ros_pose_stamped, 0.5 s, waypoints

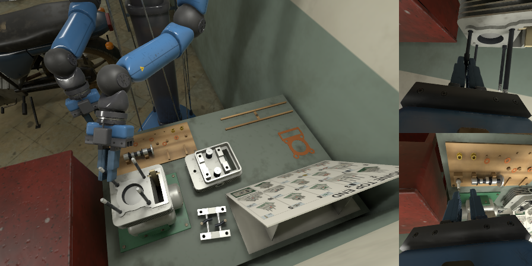R 368 -197 145, 39 16 -91, -38 92 0, 21. L 592 -115 250, 78 -21 -59, 27 96 1, 10. Base. Camera 803 72 714, -54 9 -84, 15 99 1
right_pose: {position: {x: 0.3677, y: -0.1973, z: 0.1446}, orientation: {x: -0.191, y: 0.958, z: 0.044, w: 0.210}}
right_gripper: {position: 0.0208}
left_pose: {position: {x: 0.5916, y: -0.1151, z: 0.2501}, orientation: {x: 0.122, y: 0.883, z: -0.058, w: 0.450}}
left_gripper: {position: 0.0103}
base: {forward: 0.0000, left: 0.0000, turn_left: 0.000}

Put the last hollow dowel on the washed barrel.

right_pose: {position: {x: 0.3669, y: -0.1971, z: 0.1450}, orientation: {x: -0.191, y: 0.958, z: 0.044, w: 0.211}}
left_pose: {position: {x: 0.5919, y: -0.1156, z: 0.2087}, orientation: {x: 0.112, y: 0.884, z: -0.055, w: 0.451}}
left_gripper: {position: 0.0000}
base: {forward: -0.0001, left: 0.0000, turn_left: 0.000}
